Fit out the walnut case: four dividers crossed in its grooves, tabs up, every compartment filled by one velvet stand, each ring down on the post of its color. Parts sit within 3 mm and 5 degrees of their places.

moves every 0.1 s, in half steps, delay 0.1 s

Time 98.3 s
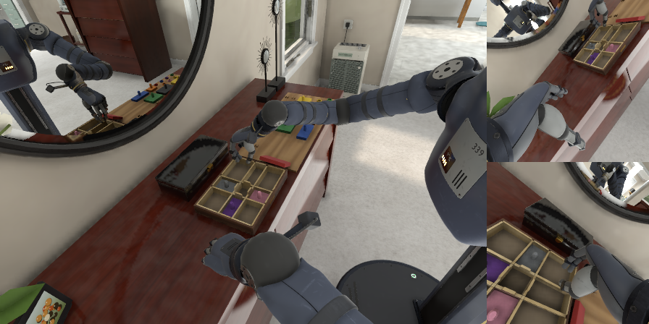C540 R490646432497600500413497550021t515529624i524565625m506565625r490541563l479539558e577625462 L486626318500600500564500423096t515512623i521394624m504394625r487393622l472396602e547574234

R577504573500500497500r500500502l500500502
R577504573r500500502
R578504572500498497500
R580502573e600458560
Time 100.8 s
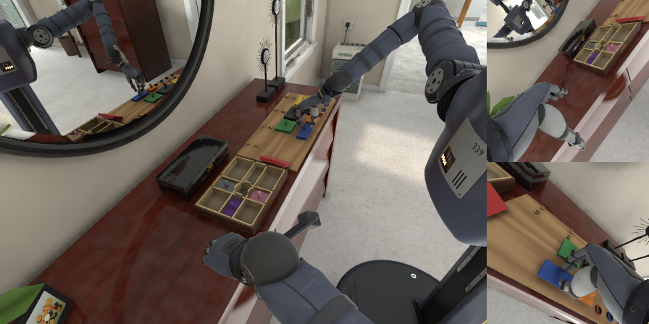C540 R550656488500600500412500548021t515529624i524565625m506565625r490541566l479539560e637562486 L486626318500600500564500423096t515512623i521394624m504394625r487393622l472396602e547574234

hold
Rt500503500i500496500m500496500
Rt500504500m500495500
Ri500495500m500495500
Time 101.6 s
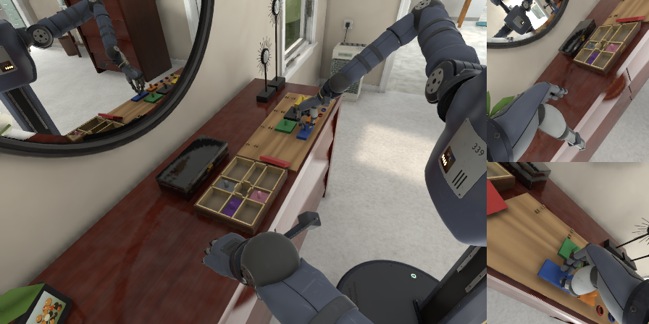C540 R550656488500600500412500548009t515533624i524557625m506557626r490541566l479539560e637562486 L486626318500600500564500423096t515512623i521394624m504394625r487393622l472396602e547574234

Rt500501500i499497500m500498499
Rt500505499i499499499m500497499r500500499l500500499
Rt501510497i499498498m500495498r500500497l500500497
Rl501500497
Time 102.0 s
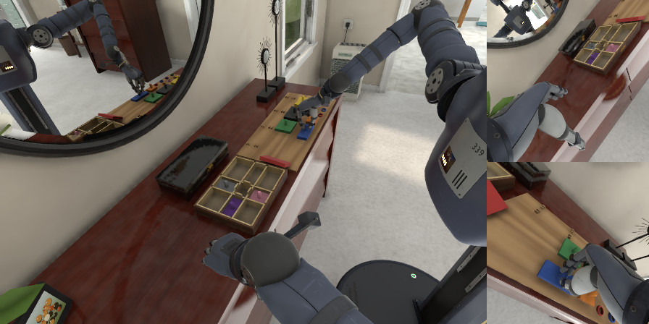C540 R550656488500600500412500548008t515533624i524555626m507556626r490541565l479539559e637562486 L486626318500600500564500423096t515512623i521394624m504394625r487393622l472396602e547574234

Ri499496499m499495498r500500497
Rr500500497l501501498
Rl500500498
Rr500500497l500500498
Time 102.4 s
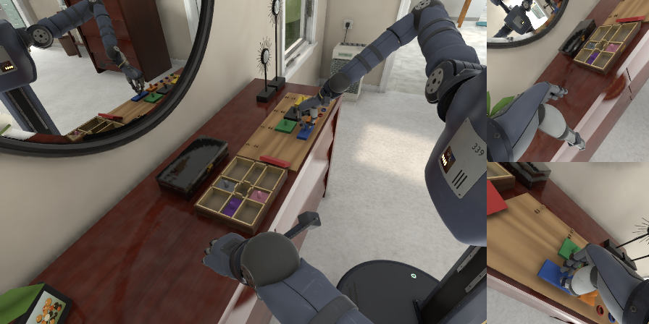C540 R550656488500600500412500548006t515534624i524555626m506556625r490541561l479540555e637562486 L486626318500600500564500423096t515512623i521394624m504394625r487393622l472396602e547574234

R500498500l500500498
R500488500r500501497l500501498
R500474500
R495452494
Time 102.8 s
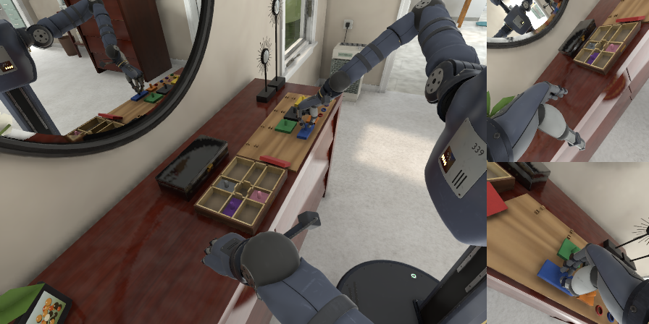C540 R550654488500600500412500548006t515534624i524555626m506556625r490541558l479540553e637560486 L486626318500600500564500423096t515512623i521394624m504394625r487393622l472396602e547574234

R485438484t500508498r499501499l500501499
R466448461499500499500
R448468442499500496500
R447486440497498494500
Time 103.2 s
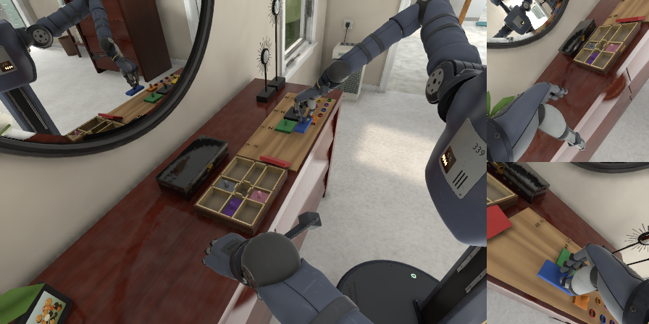C540 R543643480501600500412501548006t515534624i524555626m506556626r490542557l478541552e635561486 L486625318500600500564500423096t515512623i521394624m504394625r487393622l472396602e547574234

R455496452t500509497i499495498r500501499l500500499
R460500458499502499500t501511497m500495498
R460500455499502499500t500508498i499496499e463690496
R451502445497500497500t501509498e429672476
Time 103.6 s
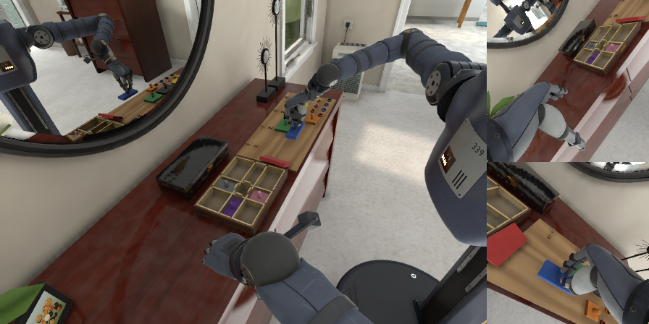C540 R534643470503600498413504548006t515534624i524555625m506556626r490543556l478541551e630594489 L486625318500600500564500423096t515512623i521394624m504394625r487393622l472396602e547574234

R437502433499500496500t501510497i499495498
R430504423499500496500t501512496m500494497
R426504418499500496500t501508498i499496499m500495498
R426504416499500496500
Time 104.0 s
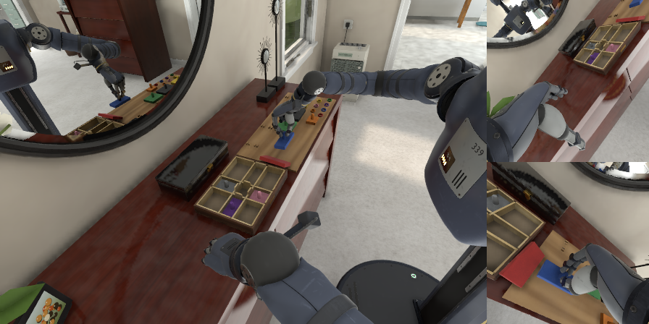C540 R520644454507600496413508548006t515535624i524555626m507556626r490543556l478541551e607618480 L486626318500600500564500423096t515512623i521394624m504394625r487393622l472396602e547574235

R426502416499500496500i499496498
R426502416499500496500i499496498
R426504418499500496500
R434504427497500497500
